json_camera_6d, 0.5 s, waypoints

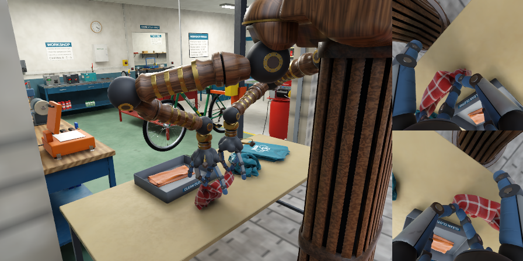R 177 195 1368, 2 96 29, -89 15 -44, 0, tips 0 -9 178, 116 0 177, -1 8 179, -116 0 177. L 48 245 1237, 5 95 31, -73 25 -64, 0, tips 0 5 178, 116 0 177, -10 -4 181, -115 0 177. Base. Camera 789, -3 -96 -29
{"right": {"position": [0.177, 0.195, 1.368], "rotation": [0.461, 0.251, -0.851, -0.887, 0.151, -0.436], "gripper": 0.000, "thumb": [0.000, -0.009, 0.178], "index": [0.116, 0.000, 0.177], "middle": [-0.001, 0.008, 0.179], "ring": [-0.116, 0.000, 0.177]}, "left": {"position": [0.048, 0.245, 1.237], "rotation": [0.684, 0.195, -0.703, -0.728, 0.249, -0.639], "gripper": 0.000, "thumb": [0.000, 0.005, 0.178], "index": [0.116, 0.000, 0.177], "middle": [-0.010, -0.004, 0.181], "ring": [-0.115, 0.000, 0.177]}, "base": [0.000, 0.000, 0.000]}

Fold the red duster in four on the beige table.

{"right": {"position": [0.180, 0.154, 1.368], "rotation": [0.344, 0.263, -0.901, -0.939, 0.123, -0.323], "gripper": 0.000, "thumb": [0.000, 0.019, 0.157], "index": [0.116, 0.000, 0.177], "middle": [0.000, -0.032, 0.144], "ring": [-0.116, 0.000, 0.177]}, "left": {"position": [0.038, 0.203, 1.238], "rotation": [0.683, 0.202, -0.702, -0.728, 0.253, -0.637], "gripper": 0.000, "thumb": [0.000, -0.023, 0.156], "index": [0.116, 0.000, 0.177], "middle": [0.000, 0.042, 0.143], "ring": [-0.115, 0.000, 0.177]}, "base": [0.000, 0.000, 0.000]}
